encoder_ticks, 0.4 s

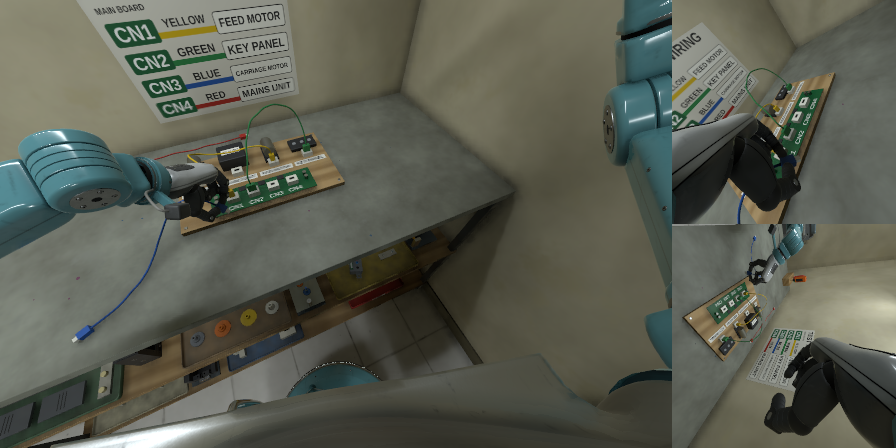R joints 99 35 -36 77 83 -85 -69, 658 -219 1172, 71 0 -71, 0 100 0, 16, tips 17 25 107, 17 68 108, 7 44 74. L joints 75 56 -64 128 53 -74 50, 499 178 886, 0 -4 -100, -94 33 -2, 3, tips 19 -33 107, 18 -58 109, 7 -45 63. Torso joints 210. Base. Camera 181 -11 1251, 56 -8 -83, -15 -99 0
3180,2443,1637,2920,2988,1083,1265,16,17,25,107,17,68,108,7,44,74,2905,2686,1315,3499,2647,1209,2614,3,19,-33,107,18,-58,109,7,-45,63,210,0,0,2048

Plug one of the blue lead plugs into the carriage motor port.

3181,2443,1637,2920,2988,1082,1265,16,17,25,107,17,69,108,7,44,73,2935,2769,1283,3506,2667,1276,2387,0,19,-40,103,20,-50,104,7,-45,63,209,0,0,2048
